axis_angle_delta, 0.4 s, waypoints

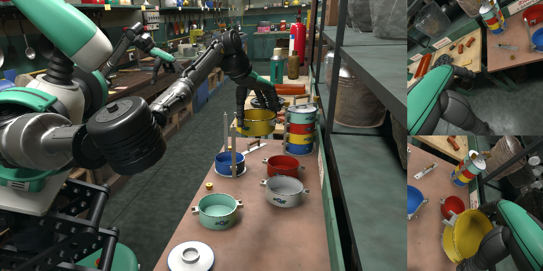R 648 -88 248, 6 -11 -99, 82 58 -2, 96, tips 15 -11 123, 22 105 124, 4 103 125, -12 99 122, -28 98 106. L 425 362 275, 0 0 -100, -100 0 0, 96, tips 15 12 123, 23 -106 124, 6 -106 125, -10 -40 66, -22 -39 60. Base. Camera 433 -803 507, 10 92 -38, 99 -13 -6

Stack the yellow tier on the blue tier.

right position: -2.1 11.8 2.8; rotation: 0.02 0.00 -1.00 19.9; gripper: 8.5; thumb: -0.2 3.2 0.2; index: -0.1 -2.0 0.4; middle: 0.1 -1.9 0.0; ring: 0.0 -0.6 0.1; little: 0.0 0.2 -0.1
left position: 0.0 0.0 0.0; thumb: 0.0 0.0 0.0; index: 0.0 0.0 0.0; middle: 0.0 0.0 0.0; ring: 0.0 0.0 0.0; little: 0.0 0.0 0.0
base: 0.0 0.0 0.0
